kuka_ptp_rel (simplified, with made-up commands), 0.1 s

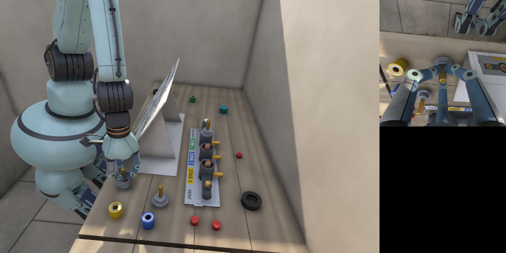R joints 48 17 137 20 21 -131, 196 -247 43, 0 0 -100, 42 91 0, 8, tips 0 -12 147, 11 7 147, -10 6 146. Torso joints 234. Base. Camera 370 -713 521, 1 85 -53, 100 4 8

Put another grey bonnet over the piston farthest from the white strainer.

PTP_REL {A1 -0.02, A2 -0.14, A3 -0.07, A4 -0.17, A5 0.19, A6 0.21}
GRIP(0.0)
